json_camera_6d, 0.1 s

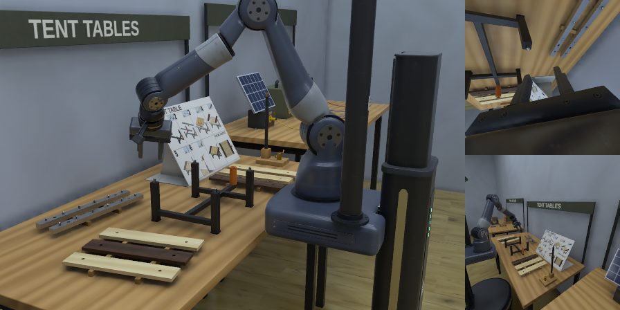R -237 -3 1419, -13 68 72, -99 -9 -10, 44. Base. Camera 563, 0 -97 -26
{"arm": {"position": [-0.237, -0.003, 1.419], "rotation": [0.006, 0.724, -0.690, -0.991, -0.088, -0.102], "gripper": 0.044}, "base": [0.000, 0.000, 0.000]}

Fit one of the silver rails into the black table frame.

{"arm": {"position": [-0.260, 0.007, 1.433], "rotation": [-0.054, 0.620, -0.782, -0.995, -0.098, -0.009], "gripper": 0.044}, "base": [0.000, 0.000, 0.000]}
